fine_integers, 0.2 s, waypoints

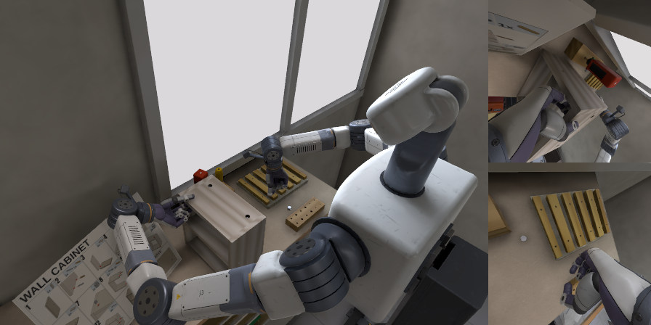R 497 -188 105, -38 36 -85, 35 -80 -49, 10, tips 17 29 106, 18 65 108, 6 43 74, -10 40 66, -21 39 60. L 568 134 249, -27 -94 20, -3 21 98, 11, tips 16 -32 124, 24 -58 125, 7 -57 124, -10 -43 56, -22 -41 51. Base. Camera -71 545 1031, 54 -55 -64, -69 -73 4
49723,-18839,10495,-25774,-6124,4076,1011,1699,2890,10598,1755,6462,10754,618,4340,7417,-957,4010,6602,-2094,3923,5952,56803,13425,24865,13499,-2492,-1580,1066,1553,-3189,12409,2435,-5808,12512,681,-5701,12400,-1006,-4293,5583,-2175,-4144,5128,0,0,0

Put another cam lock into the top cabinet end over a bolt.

48684,-21335,8302,-27329,-6713,4552,1135,1682,2823,10610,1717,6571,10777,613,4329,7440,-943,4016,6607,-2139,3942,5943,56781,13283,24337,13528,-2540,-1593,0,1548,-6767,10714,2143,-4402,11912,585,-4782,11909,-1019,-4324,5557,-2137,-4141,5131,0,15,2
